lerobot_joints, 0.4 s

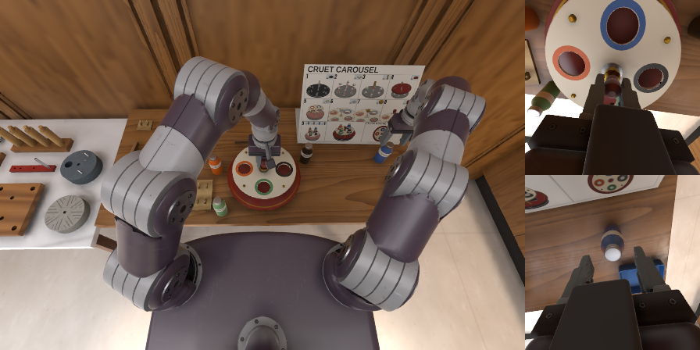R joints 31 61 15 53 0 51 -31, 521 -468 126, 0 0 -100, 0 -100 0, 62. L joints -28 34 30 85 0 31 28, 427 -8 138, -1 0 -100, -1 -100 0, 25. Torso joints 783. Base. Head 0 62. Camera 8 -2 840, 47 0 -88, 0 -100 0
{"right_j1.pos": 31.2, "right_j2.pos": 60.5, "right_j3.pos": 14.9, "right_j4.pos": 52.7, "right_j5.pos": -0.1, "right_j6.pos": 51.4, "right_j7.pos": -31.2, "right_grip.pos": 66, "left_j1.pos": -28.1, "left_j2.pos": 33.7, "left_j3.pos": 30.3, "left_j4.pos": 85.0, "left_j5.pos": 0.0, "left_j6.pos": 31.3, "left_j7.pos": 27.7, "left_grip.pos": 26, "t1.pos": 783.1, "forward.pos": 0.0, "left.pos": 0.0, "turn_left.pos": 0.0, "pan.pos": -0.1, "tilt.pos": 62.0}

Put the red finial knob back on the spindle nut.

{"right_j1.pos": 31.2, "right_j2.pos": 60.7, "right_j3.pos": 14.8, "right_j4.pos": 52.4, "right_j5.pos": -0.1, "right_j6.pos": 51.6, "right_j7.pos": -31.2, "right_grip.pos": 66, "left_j1.pos": -28.0, "left_j2.pos": 34.6, "left_j3.pos": 30.5, "left_j4.pos": 84.5, "left_j5.pos": 0.3, "left_j6.pos": 30.6, "left_j7.pos": 27.3, "left_grip.pos": 22, "t1.pos": 783.0, "forward.pos": -0.1, "left.pos": -0.1, "turn_left.pos": 0.0, "pan.pos": -0.1, "tilt.pos": 62.0}
